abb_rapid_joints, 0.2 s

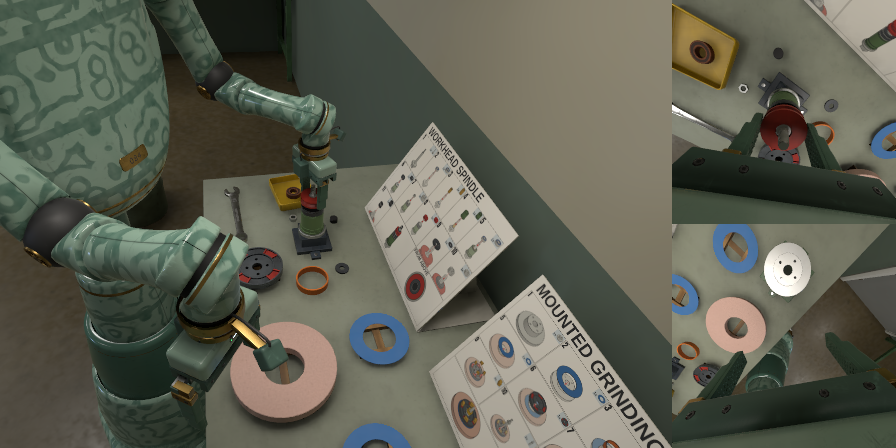R joints 30 -9 10 89 96 159 100, 468 -239 279, 0 0 -100, 0 -100 0, 110. L joints 2 23 -12 100 63 -120 -66, 344 296 148, 0 1 -100, 85 -52 0, 57. Torso joints 605. Base. Camera 684 -469 811, -25 70 -67, 92 39 6
T_ROB_R: MoveAbsJ [30.3,-9.3,9.8,88.7,96.3,158.6,100.1], vmax, fine, tool0;
T_ROB_R: g_MoveTo 110.0;
T_ROB_L: MoveAbsJ [2.3,22.6,-11.5,100.4,62.8,-119.7,-66.2], vmax, fine, tool0;
T_ROB_L: g_MoveTo 57.3;
Set_torso [604.6];
Set_base [0.0,0.0,0.0];

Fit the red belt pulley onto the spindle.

T_ROB_L: MoveAbsJ [2.3,22.6,-11.5,100.4,62.8,-119.6,-66.2], vmax, fine, tool0;
T_ROB_L: g_MoveTo 72.3;
